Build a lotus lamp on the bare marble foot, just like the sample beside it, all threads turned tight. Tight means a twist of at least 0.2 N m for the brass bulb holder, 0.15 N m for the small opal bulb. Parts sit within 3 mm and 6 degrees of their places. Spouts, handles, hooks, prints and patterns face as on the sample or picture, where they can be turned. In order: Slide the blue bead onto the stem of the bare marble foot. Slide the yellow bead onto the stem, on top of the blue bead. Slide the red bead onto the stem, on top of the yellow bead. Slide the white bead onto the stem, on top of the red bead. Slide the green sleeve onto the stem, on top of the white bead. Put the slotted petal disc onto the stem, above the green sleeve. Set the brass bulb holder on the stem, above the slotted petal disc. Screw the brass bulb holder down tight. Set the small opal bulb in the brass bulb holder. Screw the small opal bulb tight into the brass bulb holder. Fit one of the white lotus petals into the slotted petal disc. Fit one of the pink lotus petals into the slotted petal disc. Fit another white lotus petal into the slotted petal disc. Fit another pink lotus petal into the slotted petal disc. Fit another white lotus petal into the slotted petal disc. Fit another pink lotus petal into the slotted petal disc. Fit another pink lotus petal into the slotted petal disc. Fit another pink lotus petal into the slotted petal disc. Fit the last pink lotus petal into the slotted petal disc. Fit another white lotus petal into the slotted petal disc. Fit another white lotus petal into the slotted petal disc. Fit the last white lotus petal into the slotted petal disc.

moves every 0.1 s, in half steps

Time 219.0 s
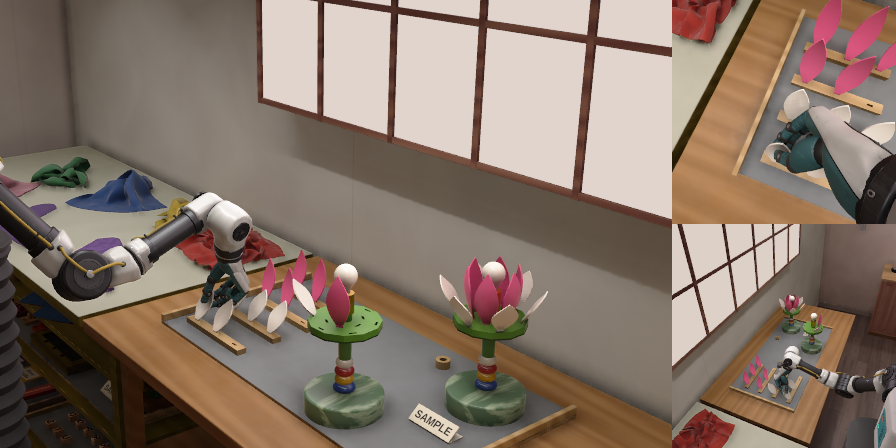C519 R432710735438578502567552553000t515537625i524552626m506552626r490540566l478539559e378674679

R498488500t500504498r500500498l501500498
R500476500t500505498i499497499m500496498r500500497
R500464500r500500497l500500497
R500460500500500498500
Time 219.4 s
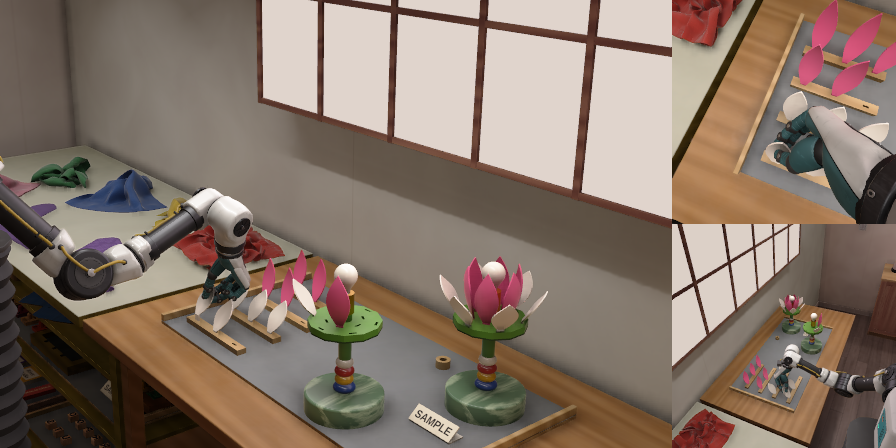C519 R433707735438578502567552553000t515538624i524552625m506551625r490540563l479539557e379673679

R498466500
R498478500r500501498l500501499
hold
hold
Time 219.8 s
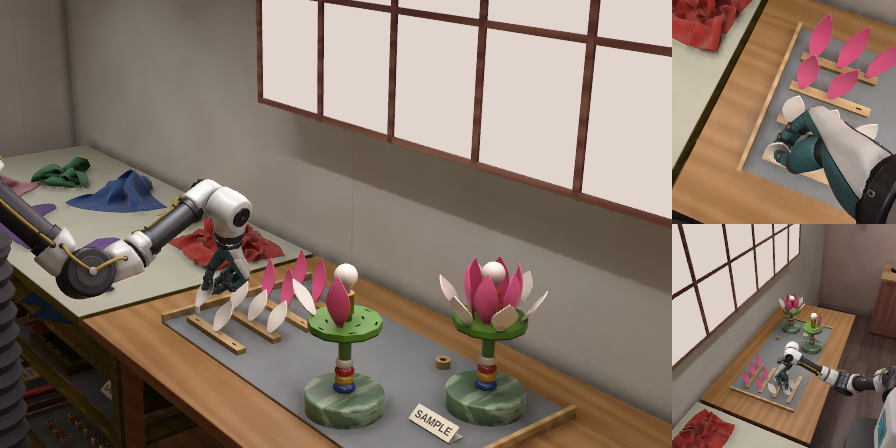C519 R433703735438579502567551553000t515537624i523551625m507551625r490541561l478540555e380672678

hold
R504486486498510502500
R511476467494522501500
R524462439488540502500
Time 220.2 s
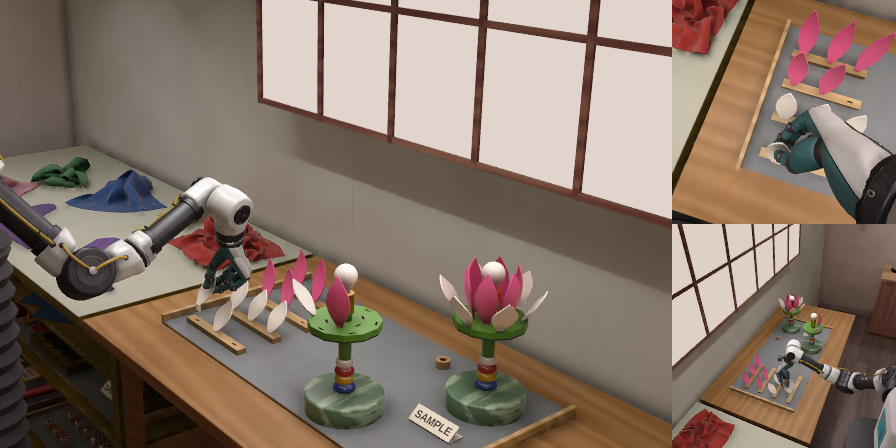C519 R435700731438578506572553545000t515537624i523551625m507551625r490541561l478540555e381671676

R533454418483554503500
R540450403479564505500
R543456395477566504500
R545462394477568504500
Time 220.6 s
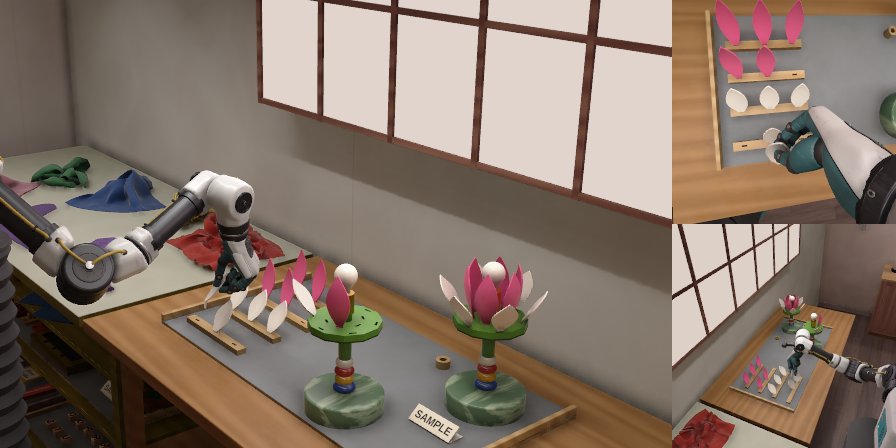C519 R443692712442579521581559504000t515537624i523551625m507551625r490541561l478540555e385665660

R547466394479570503500
R546468392479570503500
R546468392480570501500
R544470392480570501500
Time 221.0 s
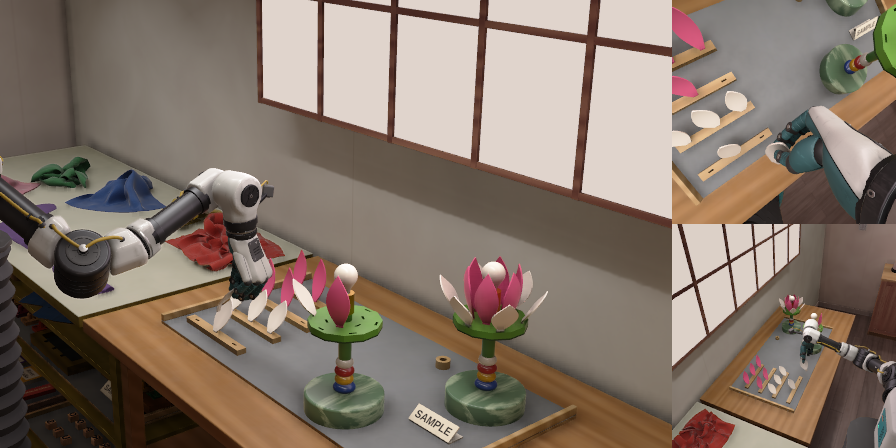C519 R453686692454582535571557459000t515537624i523551625m507551625r490541561l478540555e389654645

R542470391480570501500
R542470389482572499500
R539470393482570499500
R540470391484570497500
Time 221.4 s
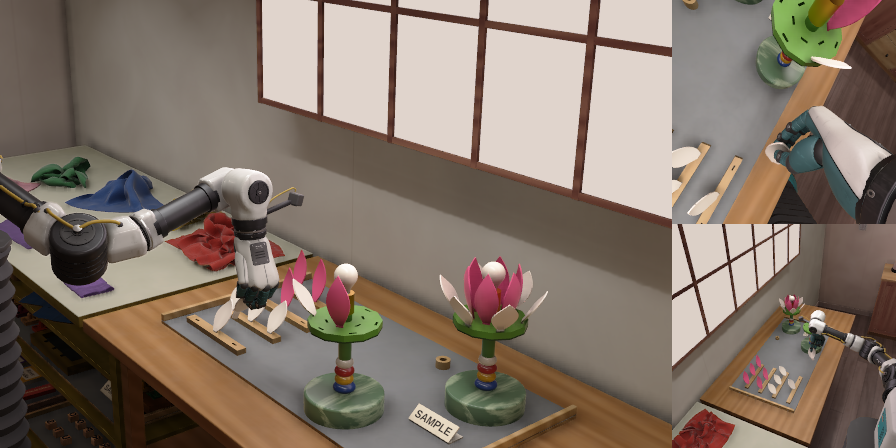C519 R463682671473586543542550424000t515537624i523551625m507551625r490541561l478540555e390643637

R537468393485572496500
R535466392485572492500
R533464394487572490500
R532456398488570486500
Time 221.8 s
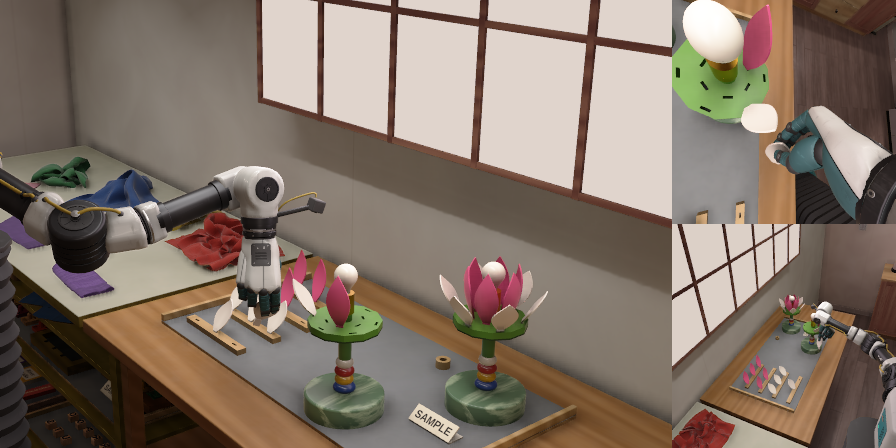C519 R471676649499591542503542409000t515537624i523551625m507551625r490541561l478540555e391636634

R533452406489568482500
R533450418490568476500
R533452432492568472500
R533454448495568471500t501506499i500498500
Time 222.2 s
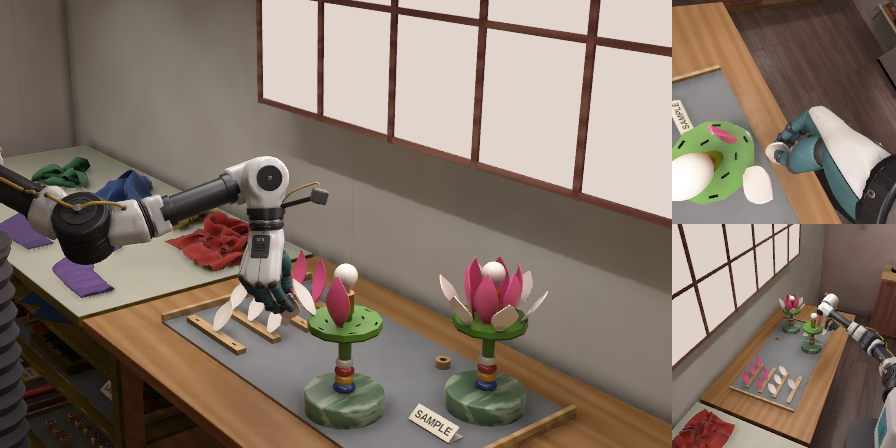C519 R480666633531590529467539414000t515537624i523551625m507551625r490541561l478540555e394633636

R530464466495566471500
R525476482494560475500
R521488493493552479500
R514496500495542483500
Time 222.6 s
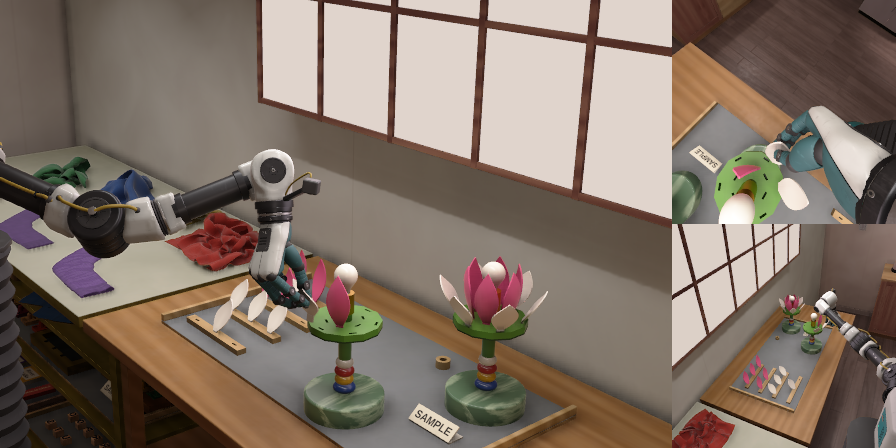C519 R487662628553584510443544431000t515538625i524552626m507551625r490541561l478540555e398635646

R510500504494532487500
R504500503496522489500
R500500502495514493500
R498498502497508495500
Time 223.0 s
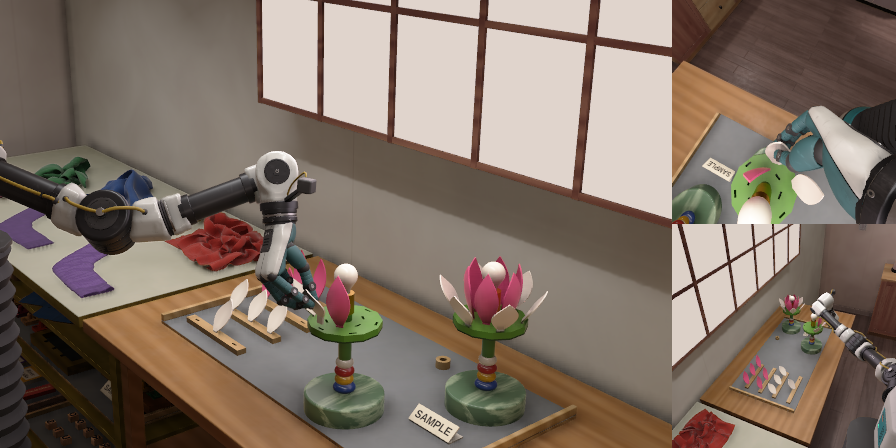C519 R489663628559581499436545438000t515538625i524552626m507551625r490541561l478540555e400636651

R496498501498504498500
hold
hold
hold
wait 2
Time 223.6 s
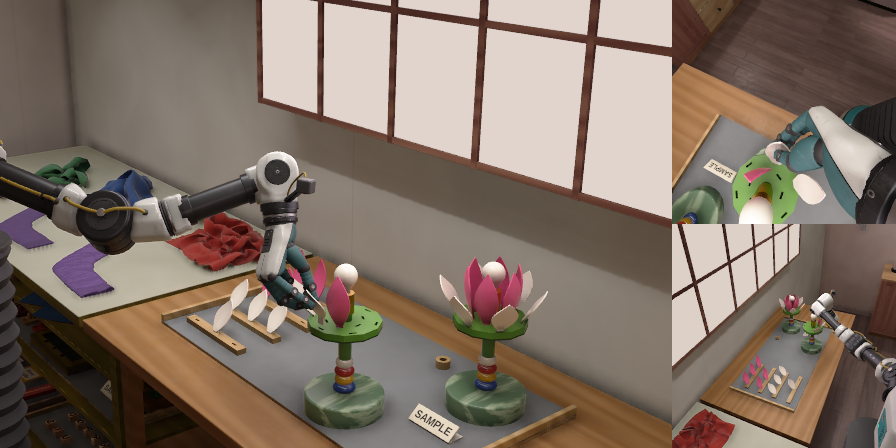C519 R489663628559581498436546438000t515538625i524552626m507551625r490541561l478540555e400637652

R491496503
hold
hold
hold
R494500501494504497500
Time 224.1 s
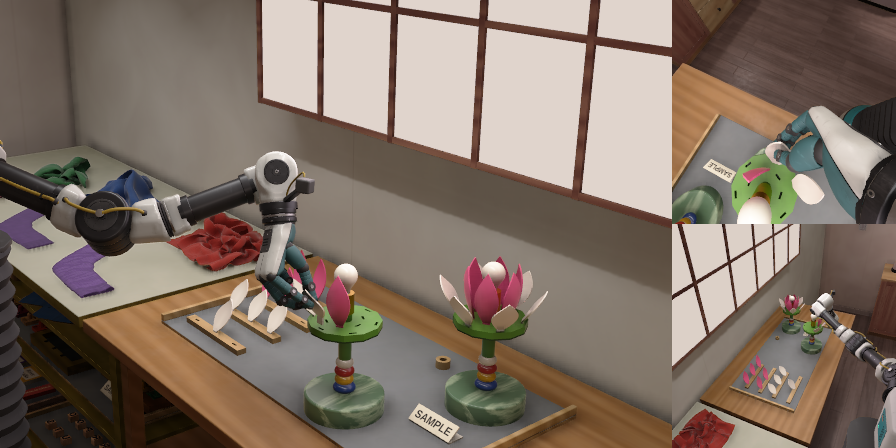C519 R488663628559581498436546438000t515538625i524552626m507551625r490541561l478540555e399637651

R492506501491506494500
R491510503493506495500
R494508501
R496510501
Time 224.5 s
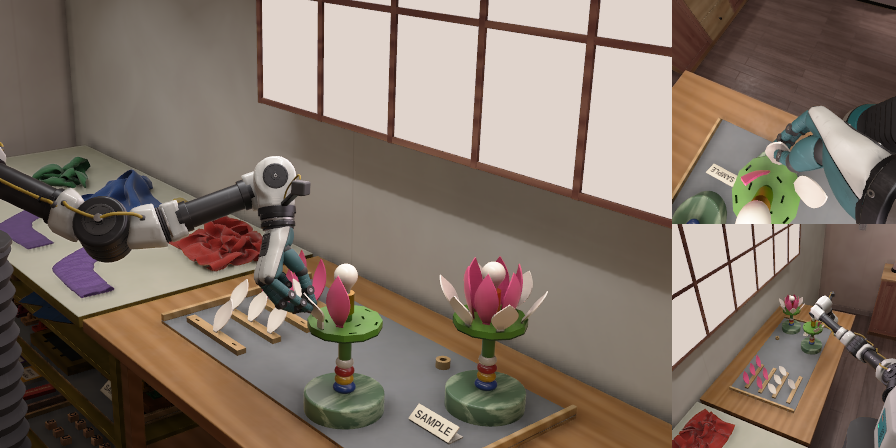C519 R488665628561579493435545439000t515538625i524552626m507551625r490541561l478540555e398639650

R496512501
R498514502
R497516504
R499514506
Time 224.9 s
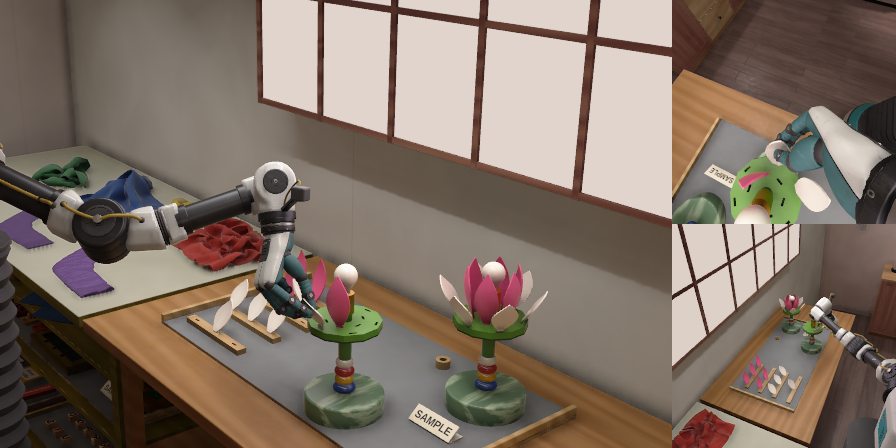C519 R488668628561579493435545439000t516538625i524552626m507551625r490541561l478540555e398640651

R499510506
hold
R499504504
hold
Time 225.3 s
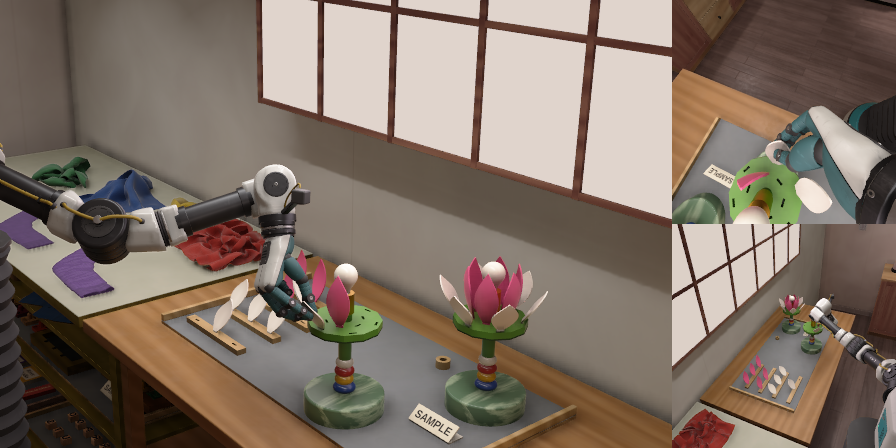C519 R488669628561579492435545439000t516538625i524552626m507551625r490541561l478540555e398640651

Ri499497498m500498499
hold
R497500504t500502499i499498499m500499500
R496498501500500500500t500499500i500500501m499500500
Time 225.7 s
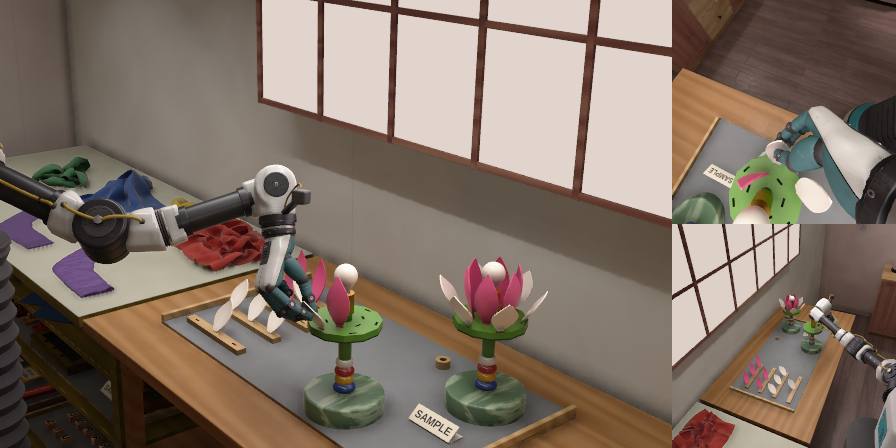C519 R488669629561579493435545439000t516538624i524552626m507551625r490541561l478540555e398640651

R496496501t500497500i500502501m500502500
R496494501t500496500i500504500m500504500
R491486503t500490500i500512500m500513500r500500501l500500501
R481474505t499491500i500515501m500513500r500500502l500499502
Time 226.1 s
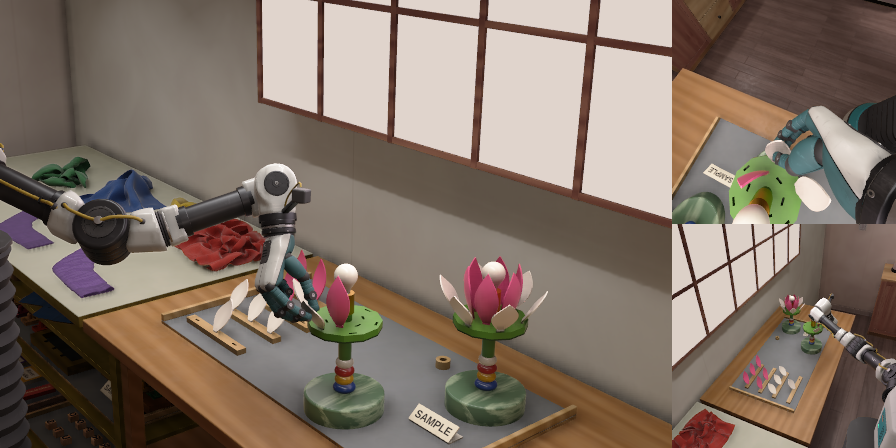C519 R488668629561579493435545439013t516532625i524559626m507559625r490541561l478540556e398640650

R471462505496496499500t499494500i500510500r500500503l501499503
R465454507489488502500l501499503
R470454513479474505500r500500502
R479458527468456507500r500500502
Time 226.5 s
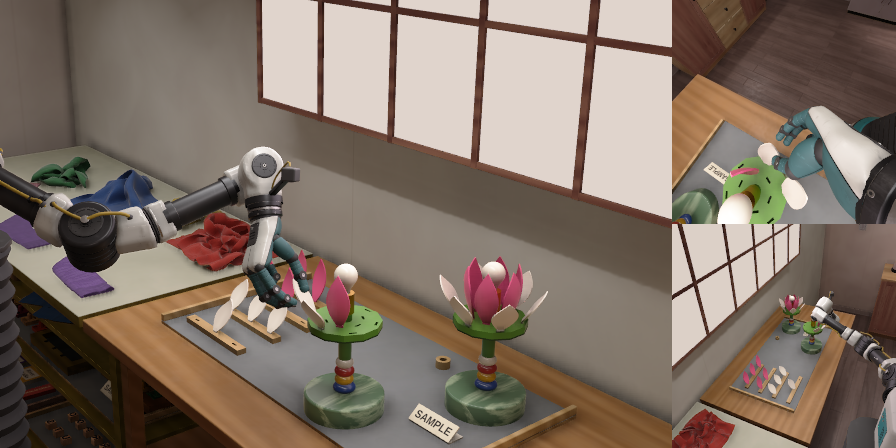C519 R483660631561579492442537427023t515528625i524566626m507566625r490541564l479539559e394639641

R489466547462444508500l500500501
R494468566460436508500i500499499
R491474584462434510500
R487480597464434510500
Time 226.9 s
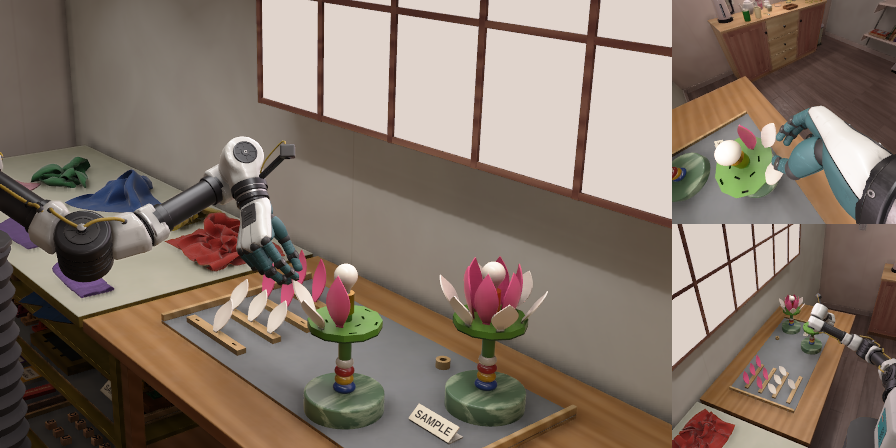C519 R481655644558581496478512403023t515528625i524565625m507566625r490541566l478539560e392643639

R481490608464434512500
R478500616465436515500
R477510622465436517500
R477518622467438517500
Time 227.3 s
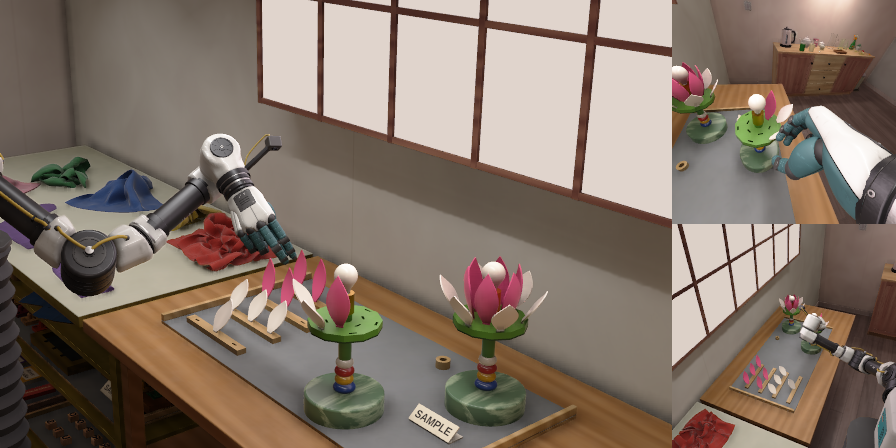C519 R477656667550587500521488403023t515528625i524565625m507566625r490541566l478539560e390655651

R477528620467440515500
R477532618467444515500
R479536620467444515500
R479536620465446515500
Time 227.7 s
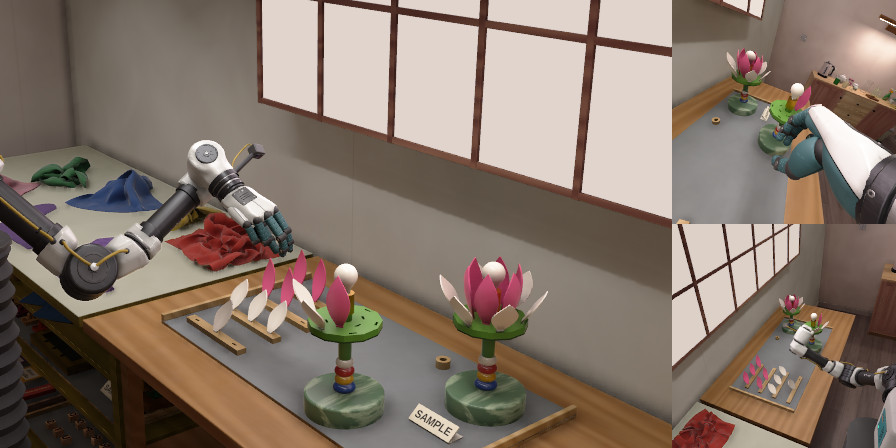C519 R473663690540591498557473422023t515528625i524565625m507566625r490541566l478539560e384668669

R479538618465446515500
R477538618465446517500
R477538618465446517500
R477536618465448515500
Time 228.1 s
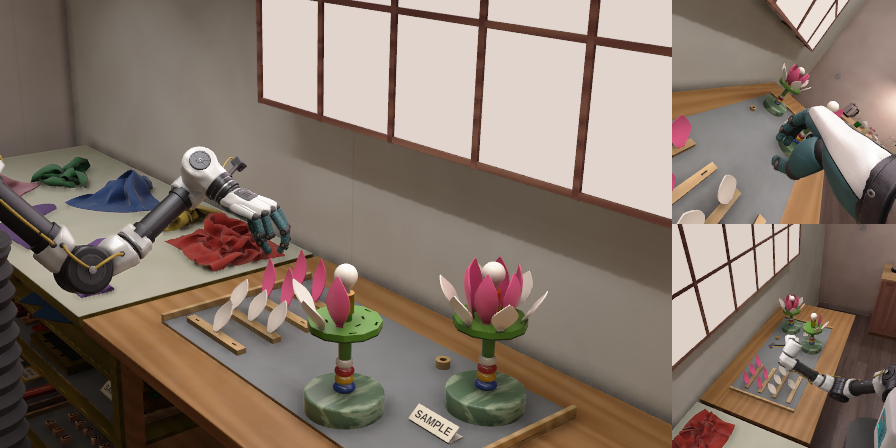C519 R469671713532594488583466456023t515528625i524565625m507566625r490541566l478539560e377674688

R477536620463448514500
R475536620463446514500
R475538620463446514500
R475538618463444514500
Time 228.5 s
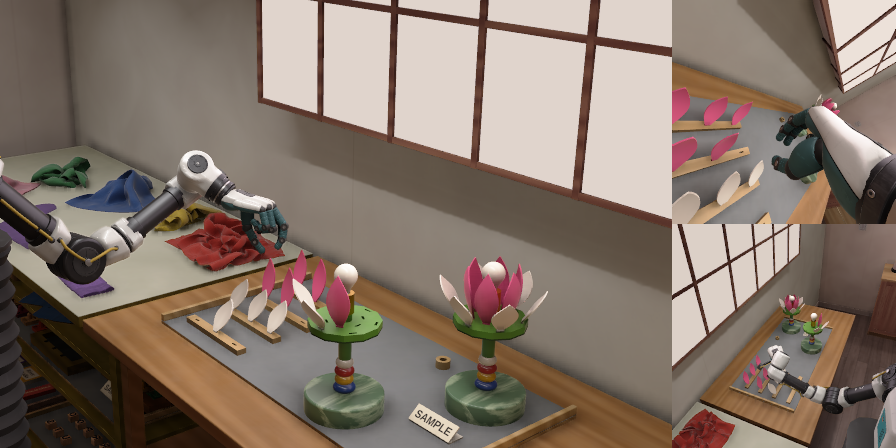C519 R465679736529592475595469497023t515528625i524565625m507566625r490541566l478539560e369674704

R473538617463444514500
R473540617461442514500
R474538611462442512500
R476538599460442512500
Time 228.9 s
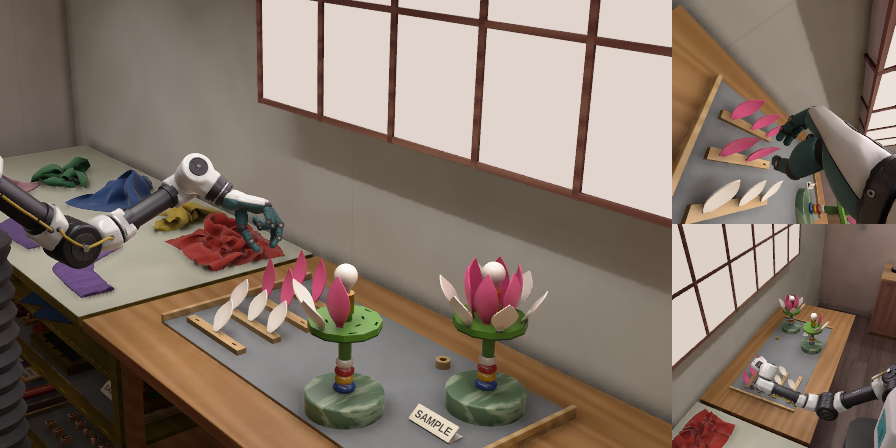C519 R460687758533587463590483540023t515528625i524565625m507566625r490541566l478539560e364671717

R482532576464448510500
R490522547470462507500
R495512521481476505500
hold
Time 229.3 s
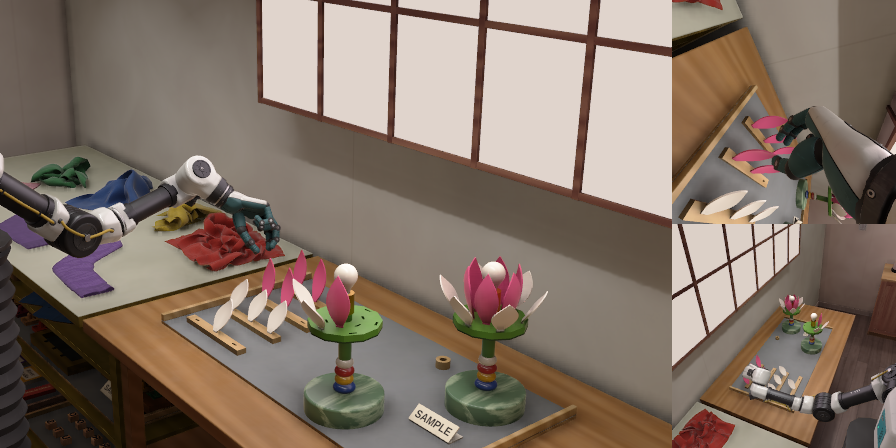C519 R459691767538581455579497562023t515528625i524565625m507566625r490541566l478539560e363667723

R498498502
R498496500
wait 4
R498496498
R500496498
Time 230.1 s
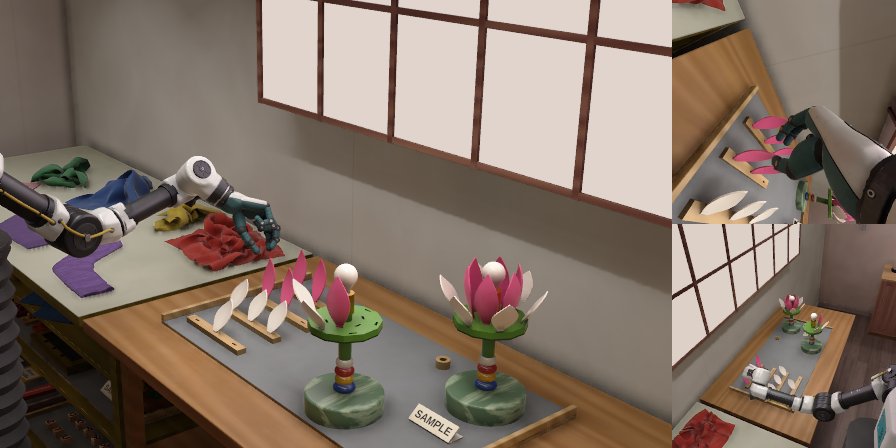C519 R459691767538581456578497562023t515528625i524565625m507566625r490541566l478539560e363667723

hold
hold
hold
R501506494t500506500i500496500m500495500
R506516489
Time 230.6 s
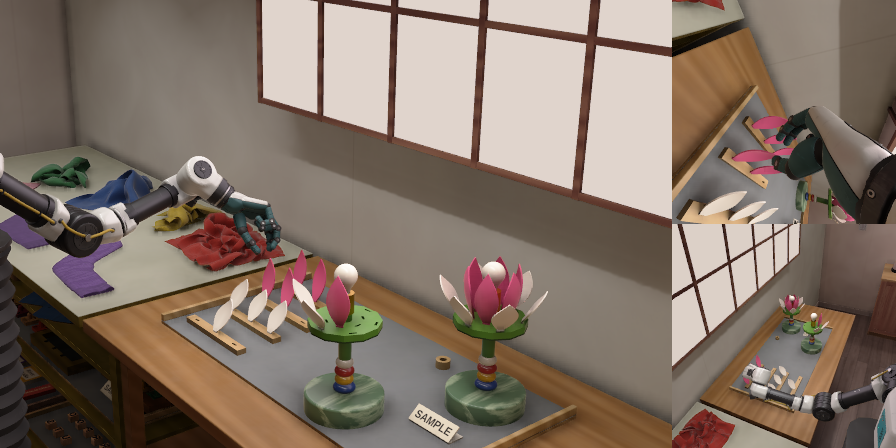C519 R460692767538581456578497562021t515528625i524564625m507565625r490541566l478539560e363667723

R511530482i500496500m500495500
R515534480t500505500i500496500m500495500
R513532480t500505500i500496500m500495500
R510524485t500505500i500496500m500495500
